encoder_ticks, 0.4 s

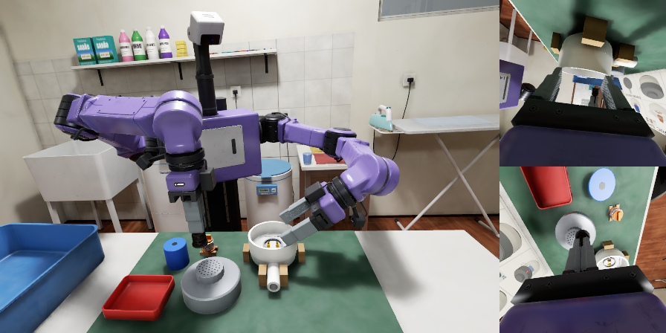R joints 124 26 63 77 -24 -106 10, 564 -134 1008, 1 1 -100, -92 40 0, 5. L joints 85 29 101 60 104 105 65, 569 58 954, -33 -75 -56, 92 -40 -1, 75. Torso joints 654. Base. Camera 1030 -159 1281, -90 28 -33, 32 95 -7
3464,2339,2766,2922,1773,845,2165,5,3010,2374,3194,2732,3227,3248,2784,75,654,0,0,2048

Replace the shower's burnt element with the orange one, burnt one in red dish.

3467,2495,2741,2954,1726,806,2073,0,3008,2374,3192,2731,3224,3243,2781,75,653,0,0,2048
